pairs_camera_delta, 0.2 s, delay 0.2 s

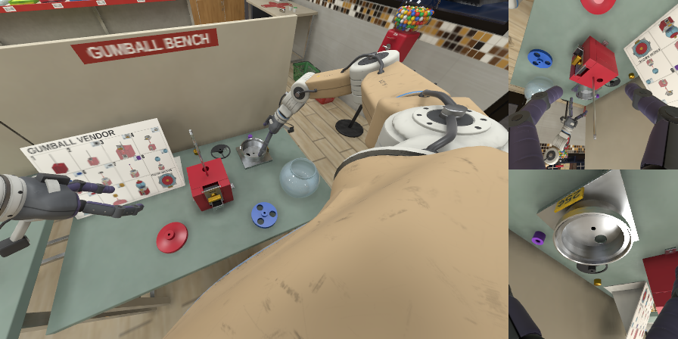R 33 -138 792, -48 47 74, -14 80 -59, 126, tips 0 -101 127, 0 101 130. L -286 62 365, 23 17 96, -89 -37 28, 76, tips 0 47 146, 0 -45 147. Base. Head -44 53. Camera 664, 0 -60 -80

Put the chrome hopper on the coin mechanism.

R: position x=-8 y=+8 z=+14 rotation rx=-0.3 ry=+0.0 rz=+0.0 grip=-1 thumb thumb_x=+0 thumb_y=+12 thumb_z=+9 index index_x=+0 index_y=-11 index_z=+7 | L: position x=+0 y=+0 z=+0 grip=+1 thumb thumb_x=+0 thumb_y=+0 thumb_z=+0 index index_x=+0 index_y=+0 index_z=+0 | base forward=+0 left=+0 turn_left=+0.0
